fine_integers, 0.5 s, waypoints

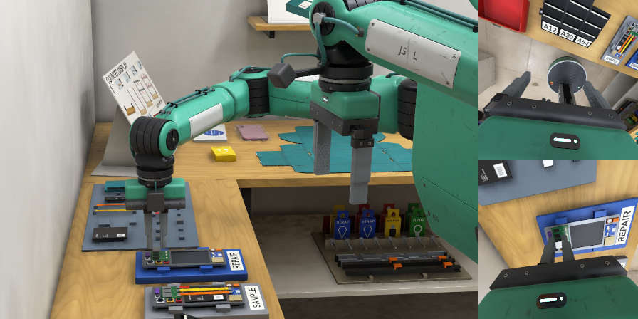R 601 -297 57, -1 0 -100, -99 16 1, 14. L 449 203 331, 0 0 -100, 0 -100 0, 110. Camera 845 1102 649, -27 -92 -29, -96 27 1
60097,-29729,5653,20276,-23942,-72,1441,44866,20345,33109,-31411,-9,50,11000

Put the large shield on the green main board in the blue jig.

60249,-29290,4751,20323,-23975,-88,1177,44860,20257,33271,-31411,-14,16,11000
